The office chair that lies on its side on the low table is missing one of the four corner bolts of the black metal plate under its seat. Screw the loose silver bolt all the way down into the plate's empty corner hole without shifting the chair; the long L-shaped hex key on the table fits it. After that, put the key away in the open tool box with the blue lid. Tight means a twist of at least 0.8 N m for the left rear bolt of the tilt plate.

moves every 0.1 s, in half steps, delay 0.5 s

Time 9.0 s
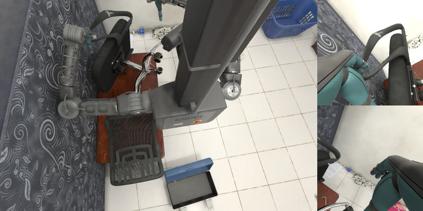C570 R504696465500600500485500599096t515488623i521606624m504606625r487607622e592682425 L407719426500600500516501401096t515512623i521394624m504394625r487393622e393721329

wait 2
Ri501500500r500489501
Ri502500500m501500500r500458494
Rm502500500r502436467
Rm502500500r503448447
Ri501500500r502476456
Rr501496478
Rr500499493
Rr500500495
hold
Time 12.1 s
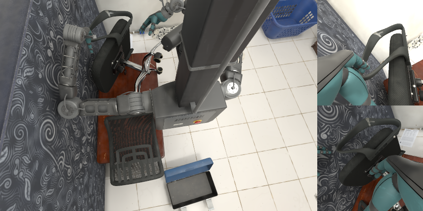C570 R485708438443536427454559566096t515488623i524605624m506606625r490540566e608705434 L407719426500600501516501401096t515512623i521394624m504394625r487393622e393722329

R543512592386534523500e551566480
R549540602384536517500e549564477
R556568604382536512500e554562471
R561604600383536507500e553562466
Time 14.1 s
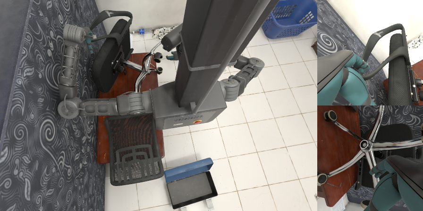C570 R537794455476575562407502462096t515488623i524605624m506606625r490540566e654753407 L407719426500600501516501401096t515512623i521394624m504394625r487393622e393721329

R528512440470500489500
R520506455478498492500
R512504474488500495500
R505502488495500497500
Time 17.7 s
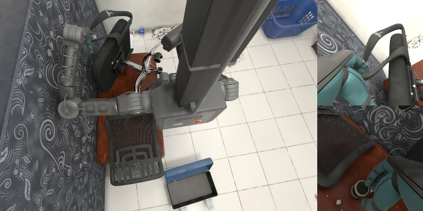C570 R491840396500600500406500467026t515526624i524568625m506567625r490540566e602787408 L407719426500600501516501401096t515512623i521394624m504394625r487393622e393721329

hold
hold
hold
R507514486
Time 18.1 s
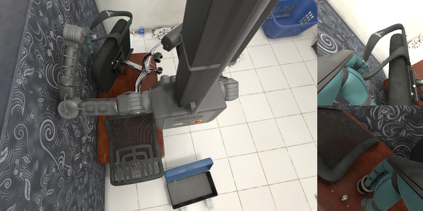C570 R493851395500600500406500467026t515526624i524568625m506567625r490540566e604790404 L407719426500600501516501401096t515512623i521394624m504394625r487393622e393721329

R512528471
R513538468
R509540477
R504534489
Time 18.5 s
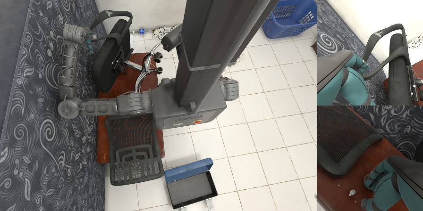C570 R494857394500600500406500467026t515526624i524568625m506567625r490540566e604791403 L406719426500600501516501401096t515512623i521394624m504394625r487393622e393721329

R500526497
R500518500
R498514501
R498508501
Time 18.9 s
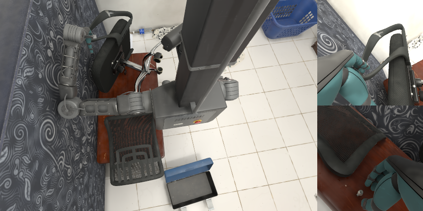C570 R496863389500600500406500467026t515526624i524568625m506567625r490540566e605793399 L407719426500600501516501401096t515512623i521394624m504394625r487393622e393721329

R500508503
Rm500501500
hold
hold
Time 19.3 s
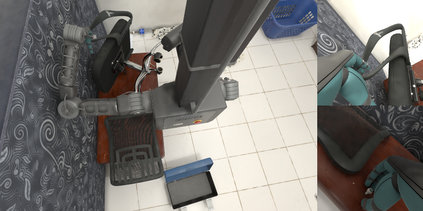C570 R497868388500600500406500467026t515526624i524568625m506567625r490540566e604794398 L407719426500600501516501401096t515512623i521394624m504394625r487393622e393721329

R500494500t499500501
R500484500m500501500
R498482501
hold
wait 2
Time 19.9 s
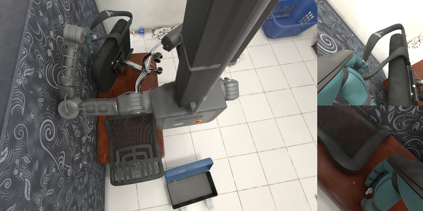C570 R497868388500600500406500467026t515526624i524568625m506567625r490540566e604794398 L407719426500600501516501401096t515512623i521394624m504394625r487393622e393722329

hold
Rt500507499i500496500m500495500
hold
Ri500495500m500495500
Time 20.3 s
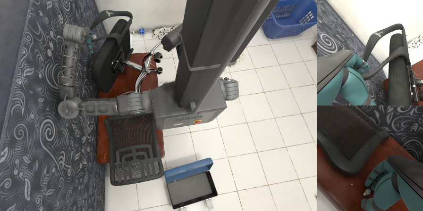C570 R497865389500600500406500467027t515526625i524568625m506568625r490540566e605794398 L407719427500600501516501401096t515512623i521394624m504394625r487393622e393721329

Rt500504500i500495500m500495500
Rt500503500i500495500m500495500
Rt500503500i500495500m500495500
Rt500504500i500495500m500495500
Rt500504500i500495500m500495500
Rt500502500i500495500m500495500
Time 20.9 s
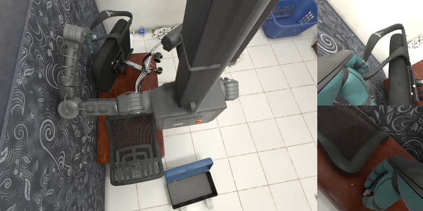C570 R497865388500600500406500467016t515532624i524564625m506563625r490540566e605794398 L407719426500600501516501401096t515512623i521394624m504394625r487393622e393721329

Ri500499499m500499499
Rt501507498i499498499m500498499r500500498
Rt501510497i499497499m500498498r500500497
Ri499496499
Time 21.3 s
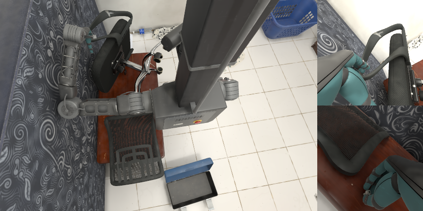C570 R497865388500600500406500467007t515535624i524558625m506558626r490540566e605794398 L407719426500600501516501401096t515512623i521394624m504394625r487393622e393721329

Rt501509497i499494498m500495498r500500497
Rr500500497
hold
Rr500500497
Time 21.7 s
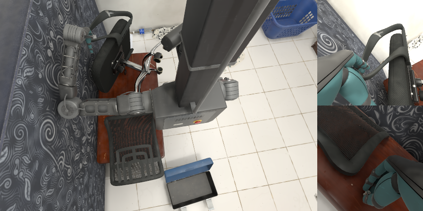C570 R496865388500600500406500467005t515535625i524556625m506555625r490540566e605794398 L407719426500600501516501401096t515512623i521394624m504394625r487393622e393721329

hold
Rm499497498r500501497
hold
hold
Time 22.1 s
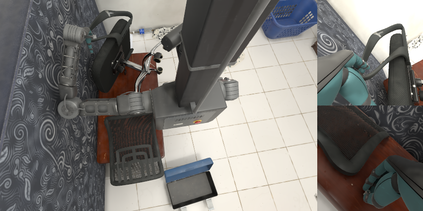C570 R497865388500600500406500467003t515537624i524556626m507555625r490540562e605794398 L407719426500600501516501401096t515512623i521394624m504394625r487393622e393721329

R500480500m500497499r500501498
R500462500
R500450500
R502454499r500502499
R500470500
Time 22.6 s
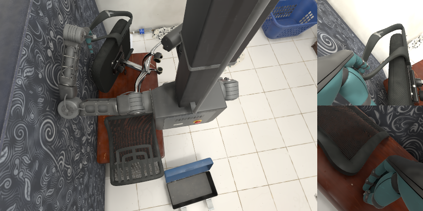C570 R497865388500600500406500467003t515537624i524556626m506554625r490541558e605794398 L407719426500600501516501401096t515512623i521394624m504394625r487393622e393721329

R500488500
hold
hold
R517486504506496495500 L510504499502502496500
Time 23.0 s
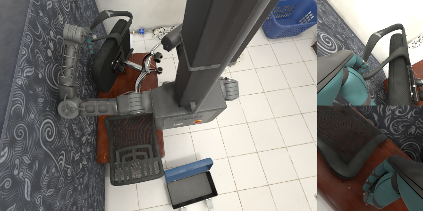C570 R497859388500600500406500467003t515537624i524556626m506555625r490542556e606793400 L407719426500600501516501401096t515512623i521394624m504394625r487393622e393721329

R538472505512490490500 L521508500504506492500
R561464504520484483500 L534512503505508488500
R579468501523482478500 L541514502507510484500
R594476497525482477500 L543514501507512484500
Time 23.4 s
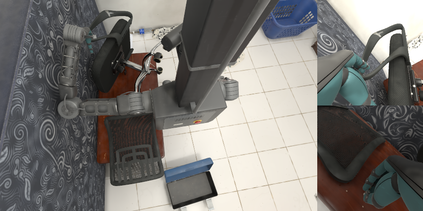C570 R497855388500600500406500467003t515537624i524556626m506555625r490544556e607792400 L407719426500600501516501401096t515512623i521394624m504394625r487393622e393721329

R601486493526482478500 L543516501507512484500
R606492489526480478500 L543516501507512484500
R606494489523480478500 L544516500507510481500
R604496491523482478500 L543514501509510482500
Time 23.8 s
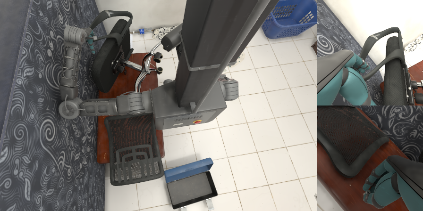C570 R503851389506600508408508462003t515537624i524556626m506555625r490544556e610789403 L410720427504600503513502401096t515512623i521394624m504394625r487393622e393725330

R604498491525482477500 L542516504507512484500
R606496489526482478500e551472496 L542516504507512484500
R607496491526482478500 L543516501507512484500
R607496491523482478500 L543516501509510482500
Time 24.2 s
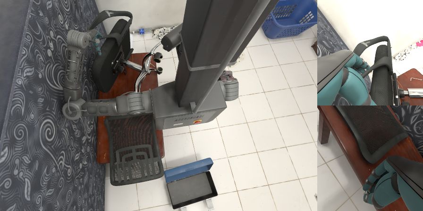C570 R524847389519594527416530454003t515537624i524556626m506555625r490544556e621784405 L419723427516598507505506400096t515512623i521394624m504394625r487393622e393735332

R607498491523482478500 L543516501507512484500
R607498491526482478500 L544516502507512484500
R606498492526482478500 L544516502507512484500
R606498489525482477500t502508498i498494498 L541516502507510481500
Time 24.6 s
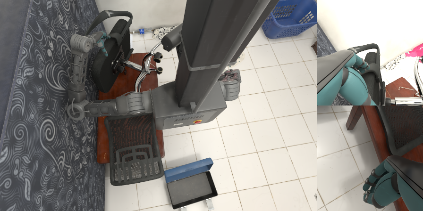C570 R546845387528585546429550450003t515537624i524556626m506555625r490544556e632779405 L429726428529595510498511401096t515512623i521394624m504394625r487393622e395744334

R607498491525482477500e554462471 L541516502506510482500
R609498493525482479500e559458456 L542516504507512484500
R607498494525482479500e570456431 L544516502507512484500
R609500490525482479500e573452413 L544518502509512482500
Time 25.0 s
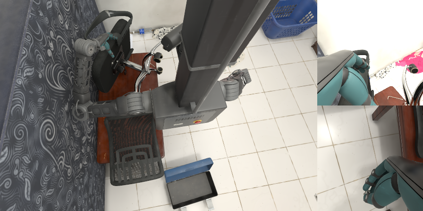C570 R568844386532570563444568453003t515537624i524556626m506555625r490544556e644773401 L438729428540591513492517402096t515512623i521394624m504394625r487393622e397753335

R610498491526482478500e562446422 L543518501507510484500e522536498
R610498491526482478500e548444433 L537514500507508486500
R608498495526482478500e539444447 L528510502504506489500
R608498495526482478500 L515506503502504493500
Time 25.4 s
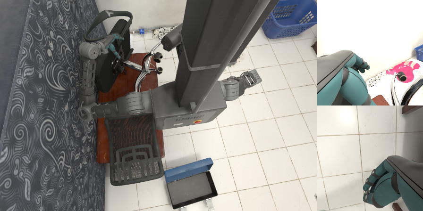C570 R590843385532553578462583460003t515537624i524556626m506554625r490544556e656765393 L447732428552584513486524404096t515512623i521394624m504394625r487393622e401761337

R605498495525482479500
R593500495521484482500
R571500495517488486500
R540500498509494492500
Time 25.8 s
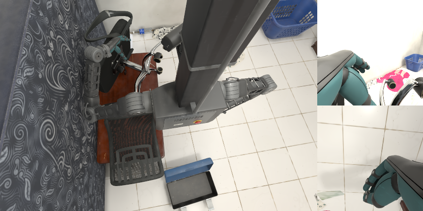C570 R615841383527531591482595473003t515537624i524556626m506554625r490544556e671751375 L457735429563576513482531407096t515512623i521394624m504394625r487393622e406770337

R513500500503498497500
hold
R498500501
Rm500498499
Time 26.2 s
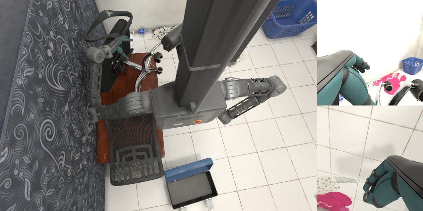C570 R633840382520515597496599486003t515537624i524556626m506554625r490544556e674745371 L458736429565575513482532407096t515512623i521394624m504394625r487393622e407771337

R500494500e500492494 L500494500e500494500
R500482500e500482494 L500482500e500482500
R500470500e500470497 L500468500e500470500
R500458500e500460500 L500458500e500460500
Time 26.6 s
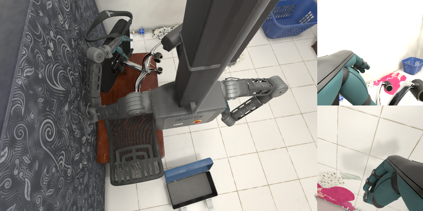C570 R638840382517510598500599490003t515537624i524556626m506554625r490544556e674744370 L458736429565575513482532407096t515512623i521394624m504394625r487393622e407771337

R500448500e502450499 L500448500e497452503
R500444500e503446497 L500446500e495448504
R500452500e502452499 L500452500e497452503
R500456500e500456500 L500456500e500456500
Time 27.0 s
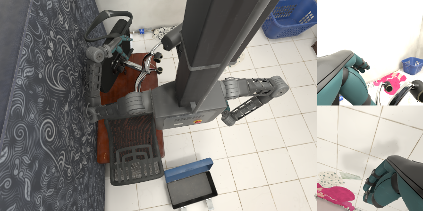C570 R638838382517510598500599490003t515537624i524556626m506555625r490544556e675742369 L458734429565575513482532407096t515512623i521394624m504394625r487393622e407769337

R500458500e500458500 L500456500e502456499
R500456500e500456500 L500456500e502456499
R500456500e500456500 L500456500e500456500
R500458500e500458500 L500458500e500458500
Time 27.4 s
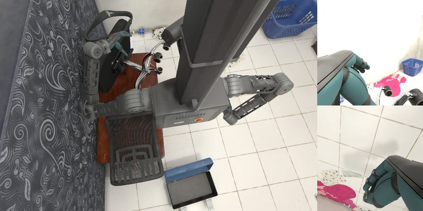C570 R638829382517510598500599490003t515537624i524556626m506555625r490544556e675732369 L458724429565575513482532407096t515512623i521394624m504394625r487393622e406760338

R500458500e500458500 L500458500e500458500
R500458500t500508497e500458500 L500458500e500458500
R500458500e500458500 L500458500e500458500
R500458500e500458500 L500458500e500458500
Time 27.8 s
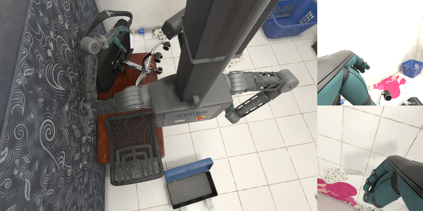C570 R638819382517510598500599490003t515537624i524556626m506555625r490544556e675723369 L458715429565575513482532407096t515512623i521394624m504394625r487393622e406751338

R500458500e500460500 L500458500e500458500
R500458500e500460500 L500458500e500458500
R500460500e498460501 L500460500e502460499
R500464500e497464503 L500464500e505462496
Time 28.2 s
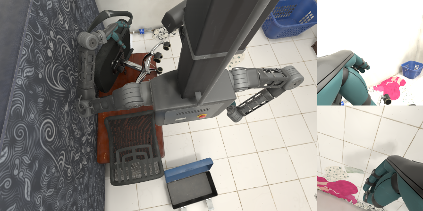C570 R638811382517510598500599490003t515537624i524556626m506555625r490544556e675714369 L458706429565575513482532407096t515512623i521394624m504394625r487393622e406742338

R500476500e495476504 L500476500e508472494
R500488500 Le505486496
L500498500
hold
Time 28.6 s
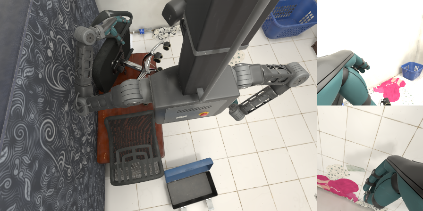C570 R638801382517510598500599490003t514537624i524556626m506555625r490544556e675703369 L458697429565575513482532407096t515512623i521394624m504394625r487393622e406731338

hold
hold
R500500500
Rt502508498 B501500503
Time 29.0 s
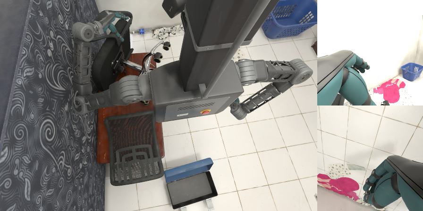C570 R638797382517510598500599490003t514537624i524556626m506555625r490544556e674700370 L458693429565575513482532407096t515512623i521394624m504394625r487393622e407728337

B503500508
B506500515
B509500522
B512500528
B515500535
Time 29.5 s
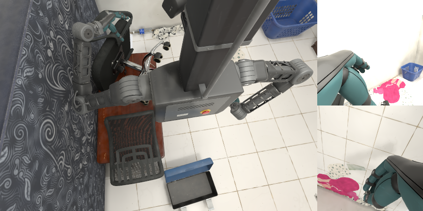C570 R638797382517510598500599490003t514537624i524556626m506555625r490544556e674700370 L458693429565575513482532407096t515512623i521394624m504394625r487393622e407728337

B517499541
B520498547
B524497552
B528496558
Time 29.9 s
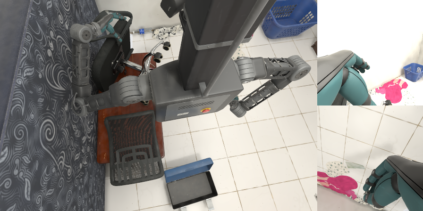C570 R636797388514510599500599490003t514537624i524556626m506555625r490544556e673700377 L454693428564575515485532406096t515512623i521394624m504394625r487393622e406728334

B531495564
B533493568
B536490572
B539487576
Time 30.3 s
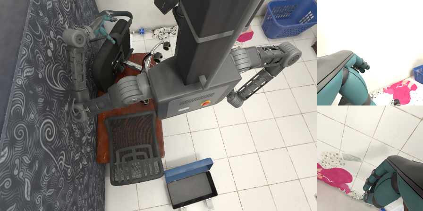C570 R628797405502510599502599490003t514537624i524556626m506555625r490544556e667700398 L443693425562575522496532405096t515512623i521394624m504394625r487393622e407728326

B541484580
B542481583
B544477586
B544473588
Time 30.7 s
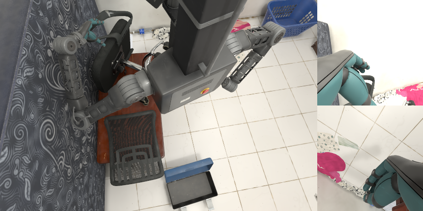C570 R614797433485510598503599490003t514537624i524556626m506555625r490544556e653700433 L429693420557575533513532406096t515512623i521394624m504394625r487393622e410728316

B544470589
B543467590
B541463591
B538460591
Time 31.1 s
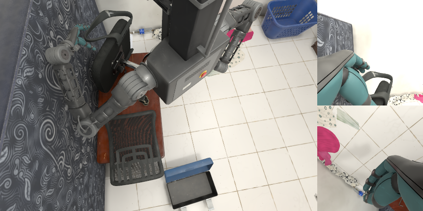C570 R592797466464510593505599491003t514537624i524556626m506555625r490544556e630700475 L414693412548575545533532411096t515512623i521394624m504394625r487393622e419728307

B536459591
B533457590
B529456588
B525456586
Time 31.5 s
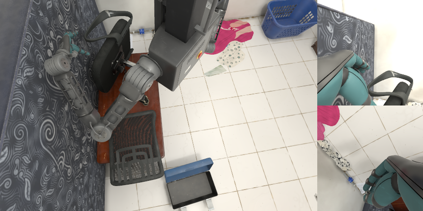C570 R564797500442510581507599493003t514537624i524556626m506555625r490544556e598700518 L405693403536575556554532422096t515512623i521394624m504394625r487393622e436728303

B521457584
B517458582
Rm500498500 B514460578
B511462574
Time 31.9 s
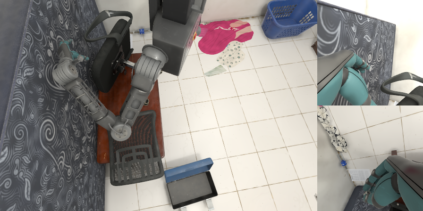C570 R532797528423510563509599495003t514537624i524556626m506555625r490544556e561700554 L403693394520575563572532439096t515512623i521394624m504394625r487393622e459728304

B508464570
B506467565
B504471560
B502474555
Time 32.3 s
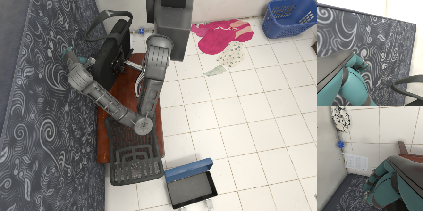C570 R502797547410510543510599497003t514537624i524556626m506555625r490544556e524700579 L409693386505575566585532458096t515512623i521394624m504394625r487393622e484728312

B500477550
B500481544
B500484538
B499487531
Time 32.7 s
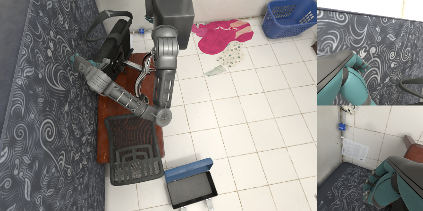C570 R478797556403510524510599499003t514537624i524556626m506555626r490544556e493700592 L419693380491575566592532476096t515512623i521394624m504394625r487393622e507728322

B498490525
B499493518
B500495512
hold
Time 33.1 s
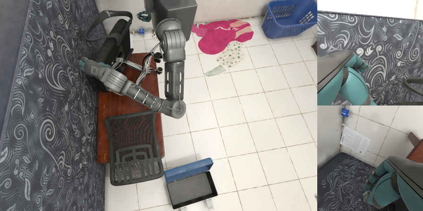C570 R462797559401510510510599501003t514537624i524556626m506555626r490544556e471700596 L429693376482575564594532489096t515512623i521394624m504394625r487393622e525728332

hold
hold
hold
hold
